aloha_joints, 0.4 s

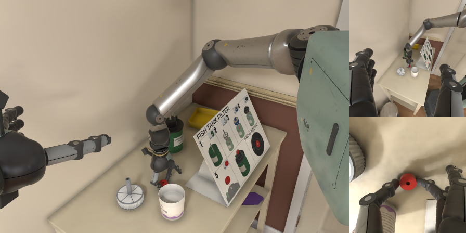R joints 68 52 -109 78 -51 -6 -122, 484 -402 843, -1 0 -100, -53 -85 1, 32, tips 0 -25 145, 23 79 145, 0 24 146, -23 85 142. L joints 89 46 -66 82 -61 56 141, 580 86 1435, -15 -95 -29, -98 18 -7, 126, tips 0 76 145, 23 -74 147, 0 -74 147, -23 -74 147. Torso joints 919. Base. Camera 364 466 1713, 6 -84 -54, -100 -5 -3
[1.554, 0.811, -1.146, 1.434, -1.069, 0.976, 2.455, 1.00, 0.000, 0.076, 0.145, 0.023, -0.074, 0.147, 0.000, -0.074, 0.147, -0.023, -0.074, 0.147, 1.180, 0.909, -1.908, 1.356, -0.898, -0.104, -2.124, 0.25, 0.000, -0.025, 0.145, 0.023, 0.079, 0.145, 0.000, 0.024, 0.146, -0.023, 0.085, 0.142, 0.919, 0.000, 0.000, 0.000]

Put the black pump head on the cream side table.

[1.554, 0.811, -1.146, 1.433, -1.069, 0.976, 2.455, 1.00, 0.000, 0.076, 0.145, 0.023, -0.074, 0.147, 0.000, -0.074, 0.147, -0.023, -0.074, 0.147, 1.281, 1.012, -1.880, 1.523, -1.034, -0.211, -2.000, 0.51, 0.000, -0.042, 0.145, 0.023, 0.099, 0.132, 0.000, 0.041, 0.146, -0.023, 0.098, 0.133, 0.919, 0.000, 0.000, 0.000]
